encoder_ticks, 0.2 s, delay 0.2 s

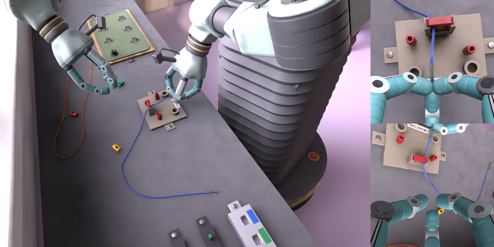R joints 68 40 -58 73 -115 117 124, 537 -203 126, -20 55 -81, 69 66 28, 13, tips 0 -15 147, 12 7 147, -12 7 146. L joints 86 0 -111 114 -156 89 10, 406 -112 35, 39 -21 -90, -3 -98 21, 0, tips 0 9 132, 7 -4 132, -6 -3 132. Torso joints 301. Base. Camera 753 303 527, -44 -50 -74, -68 73 -8
2821,2498,1387,2877,742,3376,3458,13,0,-15,147,12,7,147,-12,7,146,3023,2045,786,3345,268,3056,2162,0,0,9,132,7,-4,132,-6,-3,132,301,0,0,2048

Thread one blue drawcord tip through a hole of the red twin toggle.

2821,2498,1387,2876,743,3377,3457,13,0,-15,147,12,7,147,-12,7,147,3058,2063,832,3281,549,3027,1938,0,0,6,130,3,-2,130,-5,-2,131,301,0,0,2048
